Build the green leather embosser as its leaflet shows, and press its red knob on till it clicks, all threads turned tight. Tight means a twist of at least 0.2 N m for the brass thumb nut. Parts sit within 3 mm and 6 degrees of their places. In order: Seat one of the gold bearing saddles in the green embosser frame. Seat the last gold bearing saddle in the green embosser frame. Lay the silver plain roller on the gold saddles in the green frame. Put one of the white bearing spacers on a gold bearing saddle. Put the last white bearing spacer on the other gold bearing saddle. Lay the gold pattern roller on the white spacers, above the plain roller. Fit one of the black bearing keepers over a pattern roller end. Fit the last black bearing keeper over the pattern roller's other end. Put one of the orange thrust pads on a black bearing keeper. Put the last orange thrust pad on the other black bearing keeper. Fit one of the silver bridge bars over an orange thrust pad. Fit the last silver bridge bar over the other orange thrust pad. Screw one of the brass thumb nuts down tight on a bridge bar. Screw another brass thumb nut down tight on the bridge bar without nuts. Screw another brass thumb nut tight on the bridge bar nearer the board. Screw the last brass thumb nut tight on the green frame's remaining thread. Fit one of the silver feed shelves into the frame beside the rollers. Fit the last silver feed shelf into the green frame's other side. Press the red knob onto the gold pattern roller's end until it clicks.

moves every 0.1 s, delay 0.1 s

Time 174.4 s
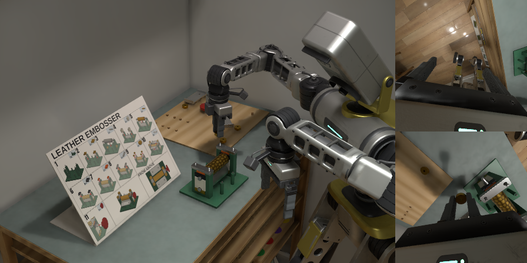C532 R518733625500600500552501415025e561689681 L548703496500600500468500595110e599659446

R502488472500478500500e475498487 Le500500500
R501495480500490499500
R501501489
R501505496
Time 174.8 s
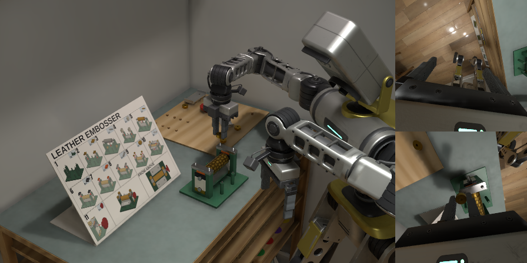C532 R519729614500600500574500433025e553688676 L548703496500600500468500595110e599659446

R500504500
hold
hold
R500500500
